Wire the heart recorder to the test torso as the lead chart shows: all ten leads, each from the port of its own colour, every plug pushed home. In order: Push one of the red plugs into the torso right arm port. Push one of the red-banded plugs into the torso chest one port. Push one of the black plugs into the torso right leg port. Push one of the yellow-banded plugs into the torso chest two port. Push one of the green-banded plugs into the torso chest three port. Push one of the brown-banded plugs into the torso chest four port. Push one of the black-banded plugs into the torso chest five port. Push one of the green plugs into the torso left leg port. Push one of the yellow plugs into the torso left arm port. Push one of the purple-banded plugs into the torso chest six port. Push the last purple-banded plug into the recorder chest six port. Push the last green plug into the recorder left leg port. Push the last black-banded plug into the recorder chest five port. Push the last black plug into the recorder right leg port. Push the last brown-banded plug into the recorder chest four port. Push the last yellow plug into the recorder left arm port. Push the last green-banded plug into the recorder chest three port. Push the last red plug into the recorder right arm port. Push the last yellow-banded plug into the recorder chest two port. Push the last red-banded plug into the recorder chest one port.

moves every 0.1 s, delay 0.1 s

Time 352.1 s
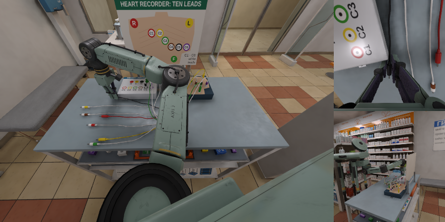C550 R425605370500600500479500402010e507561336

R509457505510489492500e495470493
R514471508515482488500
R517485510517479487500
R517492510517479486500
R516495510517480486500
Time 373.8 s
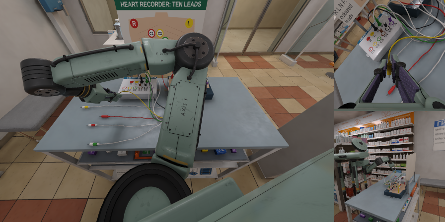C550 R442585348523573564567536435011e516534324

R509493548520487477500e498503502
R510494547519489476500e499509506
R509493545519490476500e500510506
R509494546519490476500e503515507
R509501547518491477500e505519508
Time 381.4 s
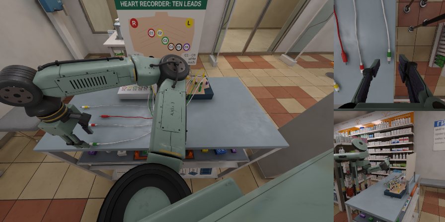C550 R422600300500600500501500400048e504552334

R511519501
R509519500
R506516500
R504514500e505503500
R502511500
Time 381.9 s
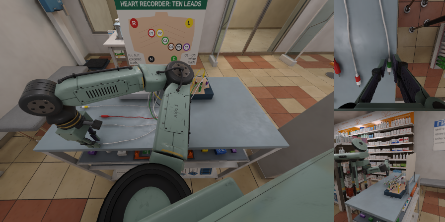C550 R426609300500600500500500400017e509557335

R500509500500500500483
hold
hold
R500502500
hold
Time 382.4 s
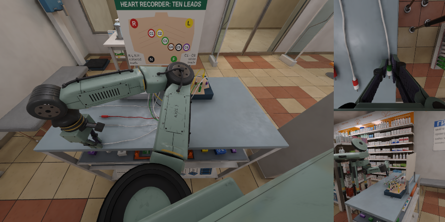C550 R426612300500600500500500400011e510558335

hold
hold
hold
R500493500
R500481501
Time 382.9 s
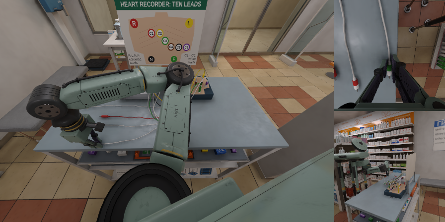C550 R426612300500600500500500400011e510558335

R501462503502499499500
R502450508504497497500e496472493
R506455519509491493500e493468491
R510469530515485489500
R512481537519482488500
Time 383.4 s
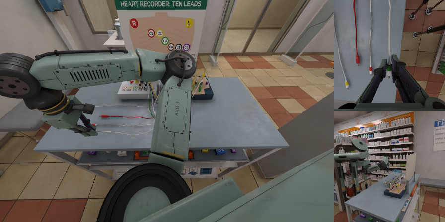C550 R428591306506599510510509401011e508547332

R513490538520481487500
R513494539520481486500
R513495539519482486500e505486493
R513495539519483485500e506485492
R512494539519483484500e504485491
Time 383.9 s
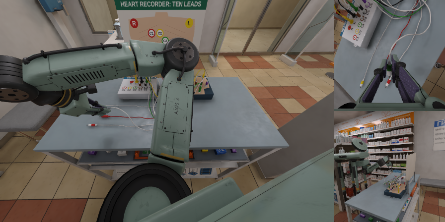C550 R435586327519586548548534419010e508539329

R512494539519484482500e505485491
R513494539518485481500e505485490
R513494539517487480500e503484490
R513494539517488479500e501486491
R512494538517489478500e501497498
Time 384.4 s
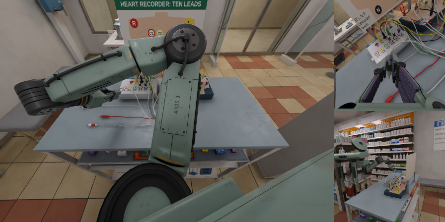C550 R442583348527556578579534448010e510531324

R513494538517490477500e502506503
R512494537517491477500e503507503
R512495537517491476500e506510505
R512503537515492479500e510520509
R512513538513493482500e514529512
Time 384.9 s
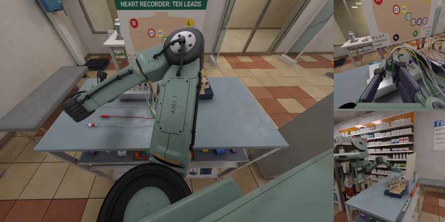C550 R448580369528517594595509470010e512532324

R509522531508496488500e509527511
R506525521504498495500e502519508
R503519512e500510504
R502512507
R501506503
